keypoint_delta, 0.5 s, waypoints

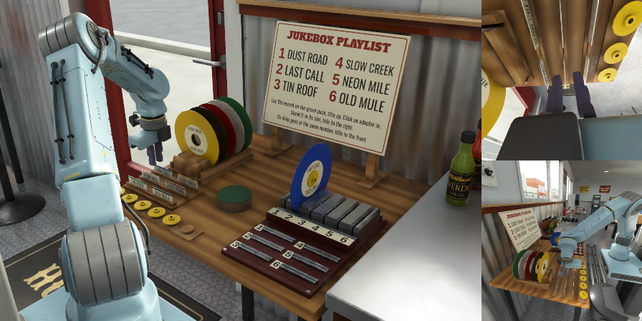R -237 555 1167, 1 100 -1, -54 0 -84, 16. Base. Camera 647, -1 44 90, 100 3 0

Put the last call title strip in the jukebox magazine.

R460520525504500500496501506 B500500500
